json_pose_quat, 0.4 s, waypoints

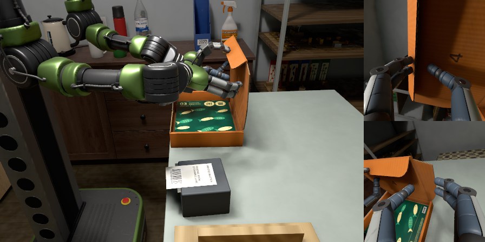R 597 -193 230, 85 39 -35, 36 -92 -15, 40, tips 0 -29 146, 12 28 147, -12 28 147. L 614 6 228, 99 -2 16, 16 -1 -99, 27, tips 0 14 142, 12 -30 146, -12 -30 146. Base. Camera 488 -889 526, -3 86 -51, 100 1 -4
{"right": {"position": [0.597, -0.193, 0.230], "rotation": [0.164, -0.815, -0.109, -0.545], "gripper": 0.040, "thumb": [0.000, -0.029, 0.146], "index": [0.012, 0.028, 0.147], "middle": [-0.012, 0.028, 0.147]}, "left": {"position": [0.614, 0.006, 0.228], "rotation": [0.531, -0.456, 0.462, -0.544], "gripper": 0.027, "thumb": [0.000, 0.014, 0.142], "index": [0.012, -0.030, 0.146], "middle": [-0.012, -0.030, 0.146]}, "base": [0.000, 0.000, 0.000]}

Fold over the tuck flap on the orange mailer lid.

{"right": {"position": [0.599, -0.194, 0.230], "rotation": [0.167, -0.815, -0.112, -0.544]}, "left": {"position": [0.614, 0.007, 0.239], "rotation": [0.531, -0.460, 0.465, -0.539], "gripper": 0.028, "thumb": [0.000, 0.029, 0.145], "index": [0.012, -0.025, 0.146], "middle": [-0.012, -0.025, 0.146]}}
